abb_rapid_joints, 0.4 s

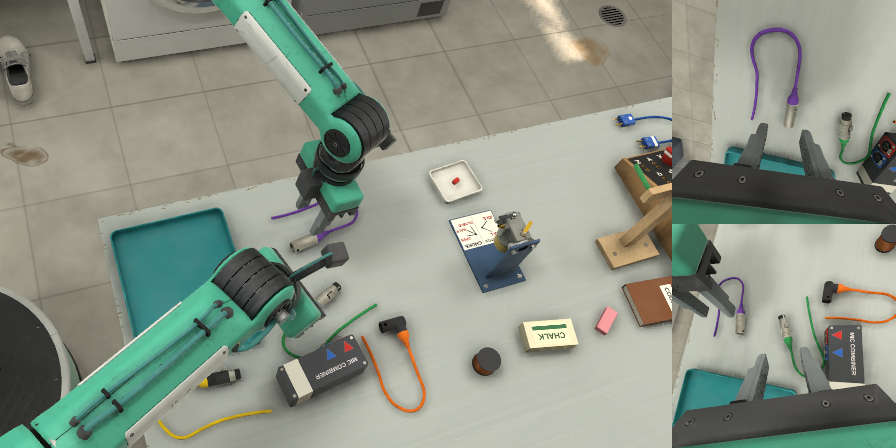R joints 86 -4 -92 61 86 -56 10, 696 220 115, 23 45 -86, 83 -56 -7, 40. L joints 104 45 -122 76 115 -75 66, 664 366 80, -13 -12 -98, 70 -72 0, 40. Torso joints 625. Camera 724 -162 988, -2 50 -86, 94 30 15
T_ROB_R: MoveAbsJ [86.3,-4.2,-91.6,60.5,86.0,-56.5,10.3], vmax, fine, tool0;
T_ROB_R: g_MoveTo 40.2;
T_ROB_L: MoveAbsJ [103.7,45.1,-122.4,75.6,115.3,-74.7,66.4], vmax, fine, tool0;
T_ROB_L: g_MoveTo 40.5;
Set_torso [625.3];

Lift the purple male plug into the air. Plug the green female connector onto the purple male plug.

T_ROB_R: MoveAbsJ [81.2,-8.2,-92.1,53.2,83.7,-49.0,-0.4], vmax, fine, tool0;
T_ROB_L: MoveAbsJ [101.7,42.7,-123.4,72.0,116.5,-73.0,66.8], vmax, fine, tool0;
